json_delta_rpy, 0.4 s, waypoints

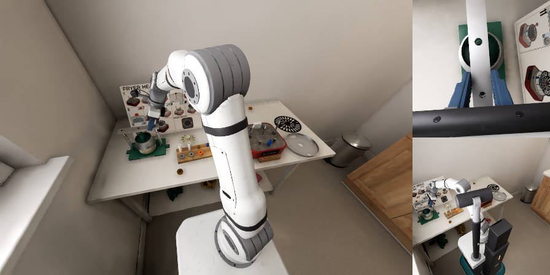R 558 273 167, 1 44 -90, 100 -3 -1, 27. Base. Head -14 46. Camera 2 131 608, 68 -17 -72, -24 -97 0

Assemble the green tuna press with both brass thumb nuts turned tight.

{"arm": {"position": {"x": -0.1, "y": 0.2, "z": -26.6}, "rotation": {"roll": 0.2, "pitch": 0.0, "yaw": 0.0}, "grip": 0.16}, "base": {"forward": -0.1, "left": 0.0, "turn_left": 0.0}}
